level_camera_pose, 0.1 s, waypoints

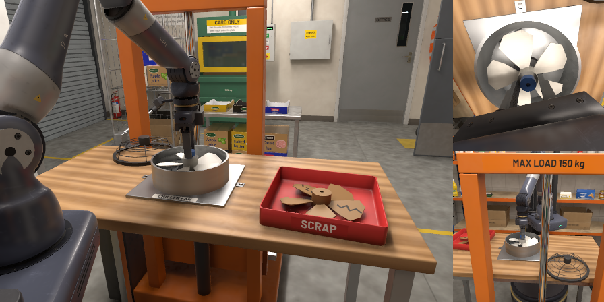R -110 280 821, 1 100 1, 6 -1 100, 41. Base. Camera 373, -1 33 95, 100 2 0
R472570455501600501506499600041 B500500500

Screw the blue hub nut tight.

R472570455500600500461500592041 B501500500
